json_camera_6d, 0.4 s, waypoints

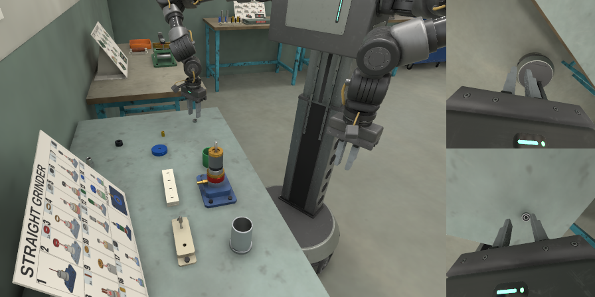R -128 -157 1235, -2 83 55, -75 -37 54, 38. L 313 36 723, -2 83 55, -72 -40 57, 17. Base. Camera 607, 2 -83 -55
{"right": {"position": [-0.128, -0.157, 1.235], "rotation": [-0.658, 0.404, -0.635, -0.752, -0.375, 0.542], "gripper": 0.038}, "left": {"position": [0.313, 0.036, 0.723], "rotation": [-0.695, 0.387, -0.606, -0.719, -0.396, 0.571], "gripper": 0.017}, "base": [0.000, 0.000, 0.000]}

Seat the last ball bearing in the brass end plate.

{"right": {"position": [-0.132, -0.160, 1.252], "rotation": [-0.683, 0.391, -0.617, -0.731, -0.388, 0.562], "gripper": 0.038}, "left": {"position": [0.313, 0.037, 0.723], "rotation": [-0.695, 0.387, -0.606, -0.719, -0.396, 0.571], "gripper": 0.017}, "base": [0.000, 0.000, 0.000]}
